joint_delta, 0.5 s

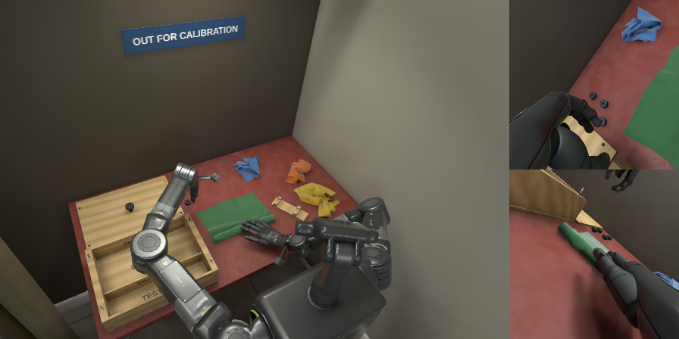R joints 65 51 -108 121 -14 -49 96, 425 -111 835, 34 19 -92, 85 36 38, 30, tips 55 103 75, 27 144 97, 4 153 102, -17 144 97, -40 123 85. L joints 97 21 -95 64 85 -59 21, 639 79 1021, -8 4 -100, -90 42 9, 36, tips 15 -21 124, 24 -73 125, 6 -72 125, -10 -40 66, -21 -39 60. Torso joints 321. Base. Camera -194 369 2026, 60 -40 -69, -49 -87 9

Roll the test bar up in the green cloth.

R487494498484481506513501t500500499i500499500r500500500l500500499 L501499499498502501499501t500499500m500500500r500500499l500500500
